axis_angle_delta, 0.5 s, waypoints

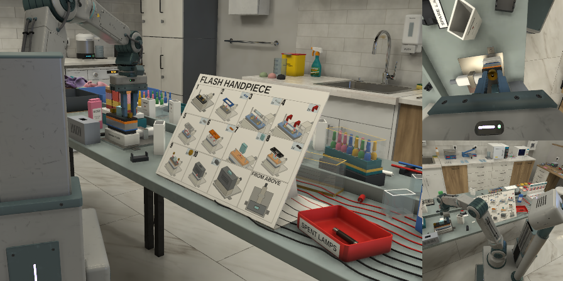R 475 -272 117, 0 1 -100, -30 95 1, 20. Base. Camera -893 -50 384, 91 -34 -25, -34 -94 2

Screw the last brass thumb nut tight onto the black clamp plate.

position: 0.0 -0.1 0.0; rotation: -0.03 0.01 1.00 0.6; gripper: 3.3
base: 0.0 0.0 0.0
